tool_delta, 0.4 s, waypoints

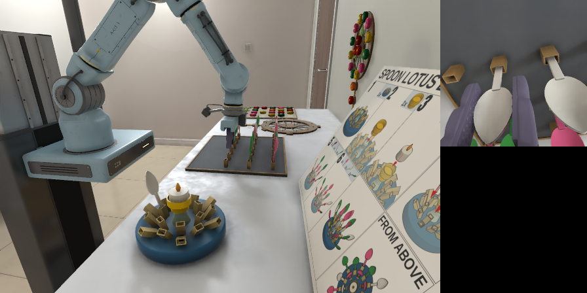R 26 249 759, -7 100 2, 22 -1 98, 31. Camera 315, -1 33 94, 100 4 0

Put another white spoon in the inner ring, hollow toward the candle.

R502491461501500500499
